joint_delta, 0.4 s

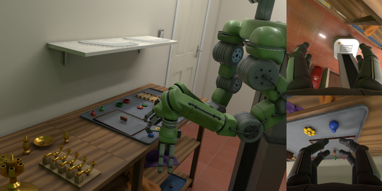R joints -35 -21 33 110 91 142 95, 422 -122 84, 42 -36 -84, 65 76 0, 26, tips 18 -21 147, 18 21 147, -18 21 147, -18 -21 147. L joints 4 -55 89 78 121 146 -153, 363 218 86, 0 0 -100, 0 -100 0, 126, tips 18 74 147, 18 -74 147, -18 -74 147, -18 74 147. Torso joints 708. Base. Camera 470 1127 657, 1 -95 -33, -99 -4 11

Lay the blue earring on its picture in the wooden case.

R499516439503556434573499t500502500i500499500m500498500r500501500 B500500500
